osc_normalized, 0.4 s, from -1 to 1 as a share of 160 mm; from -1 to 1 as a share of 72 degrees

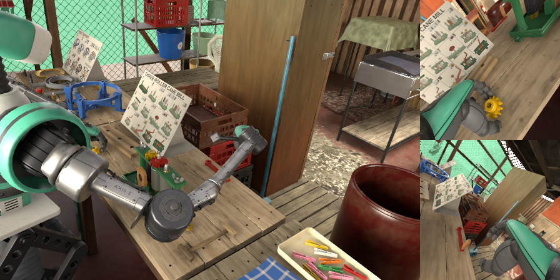R 601 -335 252, 31 26 -92, 70 59 40, 48, tips 15 15 124, 23 78 125, 6 78 125, -10 40 66, -21 39 59. L 451 321 16, 1 -1 -100, -85 52 -1, 56, tips 15 -12 124, 24 -84 126, 6 -82 125, -10 -40 66, -22 -39 60. Base. Camera -241 -866 840, 69 53 -49, 65 -76 8

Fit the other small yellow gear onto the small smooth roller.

[0.000, 0.000, 0.000, 0.000, 0.000, 0.000, -0.01, 0.000, 0.000, 0.000, 0.000, 0.000, 0.000, 0.000, 0.000, 0.000, 0.000, 0.000, 0.000, 0.000, 0.000, 0.000, 0.000, 0.000, 0.000, 0.000, 0.000, 0.000, 0.05, 0.001, -0.024, 0.000, 0.000, 0.037, 0.000, 0.000, -0.001, 0.000, 0.000, 0.000, 0.000, 0.000, 0.000, 0.000, 0.000, 0.000, 0.000]
